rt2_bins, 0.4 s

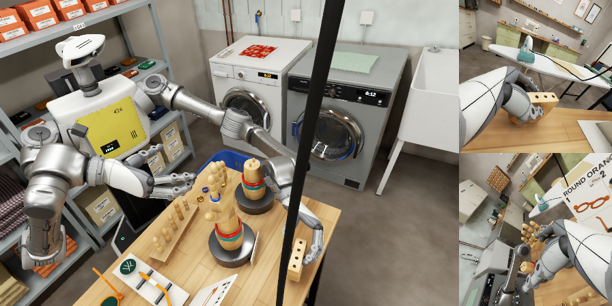R 658 -15 324, -10 95 -28, 95 0 -32, 104, tips 9 -10 133, 25 112 135, 7 113 135, -11 113 131. L 929 110 75, 32 -75 -58, -92 -39 -1, 21, tips 15 -32 134, 25 -69 136, 6 -69 135, -11 -69 132. Base. Camera 1120 -190 728, -62 45 -65, 67 74 -12

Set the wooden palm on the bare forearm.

0 128 128 128 128 128 128 0 128 128 128 128 128 128 128 128 128 128 128 128 124 130 141 128 128 128 240 128 130 128 128 127 128 128 127 128 128 128 128 128 128 128
